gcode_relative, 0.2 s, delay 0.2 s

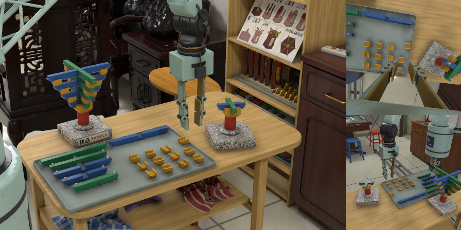R 796 351 136, 2 1 -100, 100 2 2, 40. Base. Camera -79 -1015 923, 46 78 -43, 86 -51 -1

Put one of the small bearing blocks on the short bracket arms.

G91 G1 X-0.3 Y-0.1 Z-17.9 A0.0 B0.0 C0.5 S40.2
